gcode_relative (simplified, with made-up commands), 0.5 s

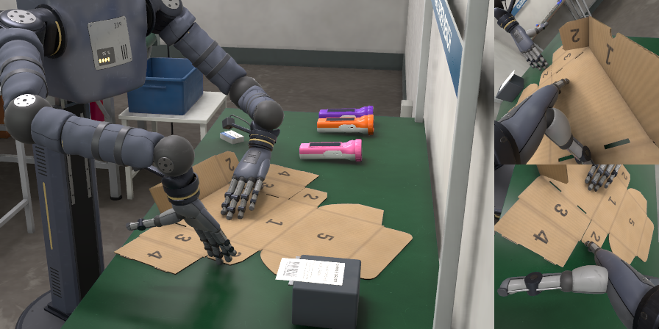R 626 -317 800, 6 -44 -89, 4 90 -44, 96, tips 105 -18 72, 27 143 97, 4 147 109, -17 144 98, -39 126 82. L 502 39 755, 3 -1 -100, -20 98 -1, 96, tips 16 38 104, 25 -139 102, 6 -149 107, -14 -133 108, -36 -120 88. Base. Camera 1454 -1184 1478, -57 73 -37, 79 61 -1

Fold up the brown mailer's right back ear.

T1 G91 G1 X-6.6 Y-2.7 Z-28.4 A19.3 B0.0 C-3.8 S96.0
T1 M100 (thumb) 10.9 8.5 -17.7
